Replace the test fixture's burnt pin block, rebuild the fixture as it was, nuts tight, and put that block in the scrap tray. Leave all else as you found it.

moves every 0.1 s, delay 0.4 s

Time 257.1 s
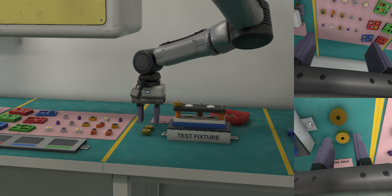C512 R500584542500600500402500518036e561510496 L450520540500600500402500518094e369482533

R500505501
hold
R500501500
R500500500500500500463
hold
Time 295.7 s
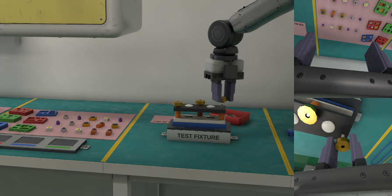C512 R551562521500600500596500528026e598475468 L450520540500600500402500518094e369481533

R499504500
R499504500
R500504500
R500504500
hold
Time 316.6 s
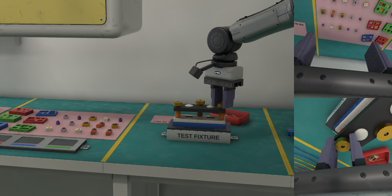C512 R551567521500600500439500580026e599488463 L450520540500600500402500518094e369481533

R499500499500512500500
hold
R500500500
hold
hold
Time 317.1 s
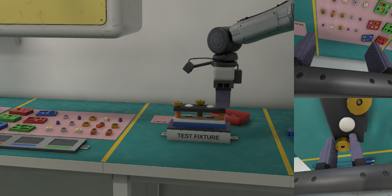C512 R551567521500600500519500598026e599491462 L450520540500600500402500518094e369481533

hold
R500500500500476500500e500496502
R500500500500451501500
R500500500500443501500e500493503
R500500500500443500500
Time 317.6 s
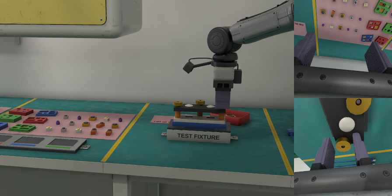C512 R551567521500600500519500598037e599491462 L450520540500600500402500518094e369481533

R500500500500443500500
R500500500500443500500e500494503
R500500500500443500500
R500499500500442500500
R499500500500443500500e499494504
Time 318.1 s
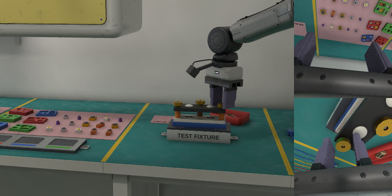C512 R551567521500600500435500576037e599488463 L450520540500600500402500518094e369481533

R499500500500443500500
R500500500500443500500
R500500500500442500500e500495502
R500500500500442500500
R500500500500443500500e499493504
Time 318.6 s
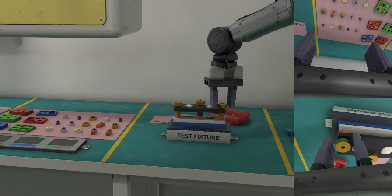C512 R551567521500600500406500467037e599485465 L450520540500600500402500518094e369481533

R500500500500443500500
R500500500500442500500
R500500500500443500500e500494502
R500500500500442500500
R500500500500443500500
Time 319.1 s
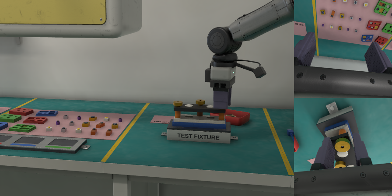C512 R551567521500600500486500401037e598482466 L450520540500600500402500518094e369481533

R500500500500443500500e500493502
R500500500500443500500
R500499501500442500500
R500500500500442500500e499493503
R500500500500446500478
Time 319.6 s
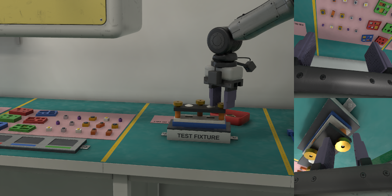C512 R551567521500600500574500433037e598480468 L450520540500600500402500518094e369481533

R500500500500467500500
R500500500500489500500
R500500500
R500500500500504500500
R500500500500524501500
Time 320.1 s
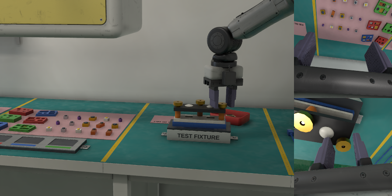C512 R551567521500600500595500531032e597476470 L450520540500600500402500518094e369481533

R500500500500546500500e501503498
R500500500500556500500
R500500500500557500500
R500500500500557500500e502504496
R500500500500558500500
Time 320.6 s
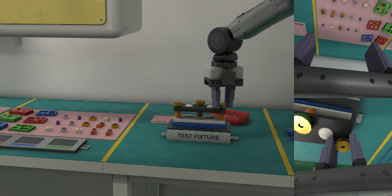C512 R551567521500600500600500497026e597477469 L450520540500600500402500518094e369481533

R500500500500558500500
R500500500500557500500e500504499
R500500500500557500500
R500500499500557500500
R500500499500558500500e501504497
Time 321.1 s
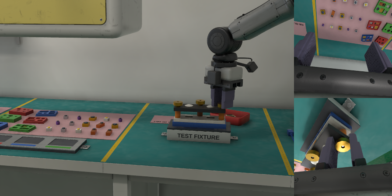C512 R551567521500600500543500410026e598481467 L450520540500600500402500518094e369481533

R500500499500557500500
R500500499500557500500
R500500499500558500500
R500500499500558500500e501504497
R500500499500558500500
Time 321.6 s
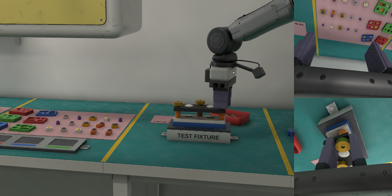C512 R551567521500600500450500414026e598482466 L450520540500600500402500518094e369481533

R500500499500557500500
R500500499500557500500e501503497
R500500499500557500500
R500500499500557500500
R500500499500558500500e501505496
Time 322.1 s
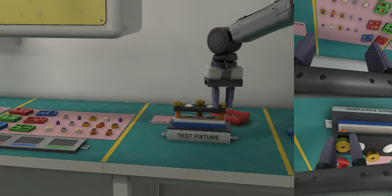C512 R551567521500600500401500516026e599487464 L450520540500600500402500518094e369481533

R500500499500557500500
R501500500500548500500
R501500500500538500500
R501500499500532500500e500500500
R500500499500527500511
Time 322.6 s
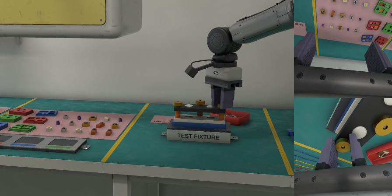C512 R551567521500600500457500590025e599488463 L450520540500600500402500518094e369481533

R500500499500516500500
hold
hold
R500500500
hold
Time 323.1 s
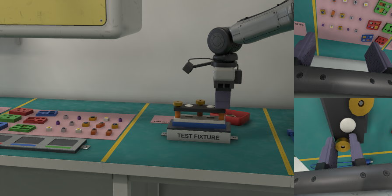C512 R551567521500600500517500599025e599490462 L450520540500600500402500518094e369482533

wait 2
R500494500
R500488500
R500480500
R499475499500499500540
R498476498500497500540
